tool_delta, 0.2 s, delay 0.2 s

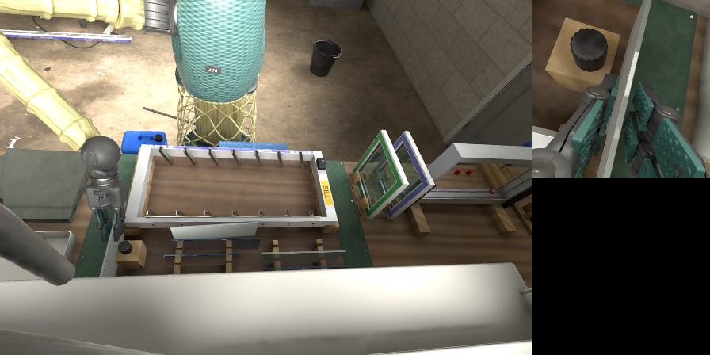R -323 781 309, 4 83 -55, -100 0 -7, 18. Base. Camera 1648, 12 82 56, 99 -15 0

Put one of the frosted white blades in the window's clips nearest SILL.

R500500500500500500482 B500500500
